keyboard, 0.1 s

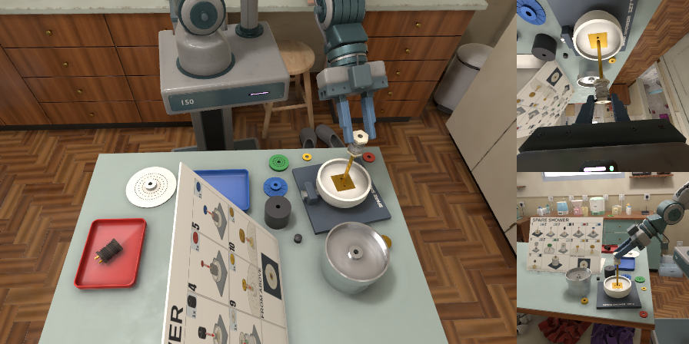R 188 434 417, 18 64 -75, 97 -1 22, 31. Base. Camera 627, 1 80 61, 100 -1 0

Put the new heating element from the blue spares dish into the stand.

> f10 x30
